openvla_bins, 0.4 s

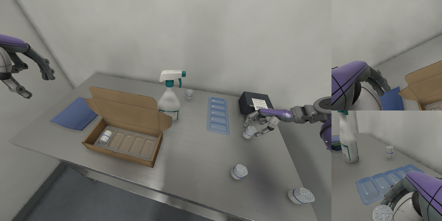R 374 81 531, -46 77 45, -49 -64 60, 31, tips 15 23 124, 24 70 126, 6 69 125, -10 41 64. L -320 -68 306, 0 68 73, 0 73 -68, 59, tips 15 -9 124, 23 -83 125, 6 -84 125, -10 -40 66. Base. Head 0 47. Camera 497, 0 -68 -73

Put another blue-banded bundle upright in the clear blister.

125 107 105 129 127 126 40 128 129 127 127 126 128 127 125 128 128 128 125 128 128 128 128 128 128 157 128 128 128 128 128 128 128 128 128 128 128 128 128 128 128 128 128
